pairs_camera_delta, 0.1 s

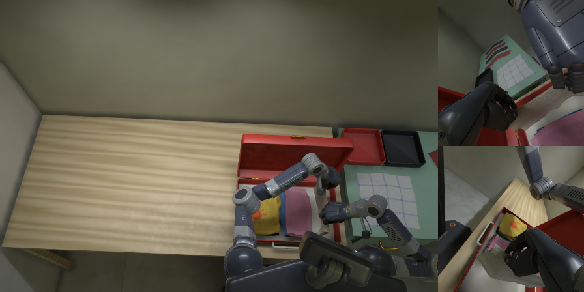R 462 318 1487, -2 47 88, -99 -13 4, 0, tips 17 43 122, 23 58 125, 4 55 124, -13 52 122, -28 54 109. L 473 179 1564, -3 46 88, -100 0 -4, 0, tips 16 -42 122, 21 -58 125, 4 -55 124, -13 -52 122, -28 -54 110. Base. Camera 2450, 3 -46 -89

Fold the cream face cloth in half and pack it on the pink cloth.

R: position x=-1 y=+0 z=+0 rotation rx=+0.0 ry=+0.1 rz=-0.1 thumb thumb_x=+2 thumb_y=+25 thumb_z=-13 index index_x=-2 index_y=-17 index_z=-7 middle middle_x=+1 middle_y=-6 middle_z=-3 ring ring_x=+0 ring_y=+1 ring_z=+0 little little_x=+0 little_y=+0 little_z=+0 | L: position x=-1 y=+0 z=+0 rotation rx=+0.0 ry=+0.1 rz=+0.0 thumb thumb_x=+3 thumb_y=-25 thumb_z=-12 index index_x=-2 index_y=+18 index_z=-7 middle middle_x=+1 middle_y=+6 middle_z=-3 ring ring_x=+0 ring_y=-1 ring_z=+0 | base forward=+0 left=-15 turn_left=+0.0
